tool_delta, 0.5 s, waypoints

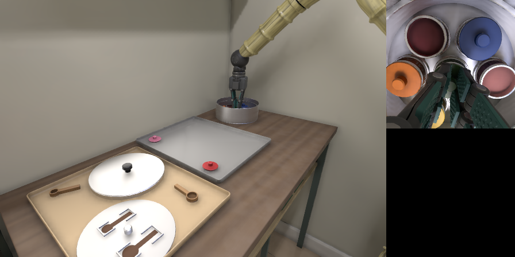R 222 345 1094, 0 100 -1, 89 -1 -45, 11. Base. Camera 408, -1 40 92, 100 1 0

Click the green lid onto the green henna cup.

R500499517500500500489 B500500500
